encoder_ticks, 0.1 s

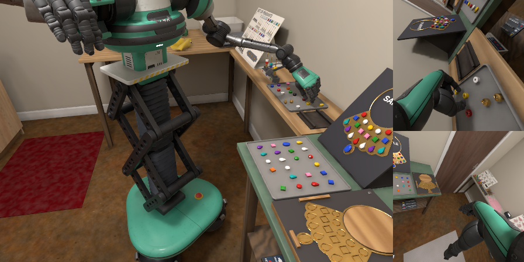R joints 63 114 -31 127 105 -73 24, 342 -377 1241, 0 0 -100, 100 0 0, 96, tips 15 -12 123, 21 106 124, 4 106 125, -13 107 122, -28 104 102. L joints -17 43 13 101 44 -42 -35, 435 471 832, 21 37 -90, -90 43 -3, 12, tips 15 -28 124, 15 -65 125, 6 -43 74, -10 -40 66, -22 -40 59. Torso joints 330. Base. Camera 780 -553 1334, -59 59 -55, 73 69 -4
2764,3346,1699,3495,3244,1219,2319,96,15,-12,123,21,106,124,4,106,125,-13,107,122,-28,104,102,1852,2539,2200,3201,2545,1570,1650,12,15,-28,124,15,-65,125,6,-43,74,-10,-40,66,-22,-40,59,330,0,0,2048

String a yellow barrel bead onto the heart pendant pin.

2765,3346,1699,3495,3244,1219,2319,96,15,-12,123,21,106,124,4,106,125,-13,107,122,-28,104,102,1850,2538,2195,3191,2553,1588,1636,12,15,-28,124,15,-65,125,6,-44,73,-10,-40,65,-21,-39,59,330,0,0,2048
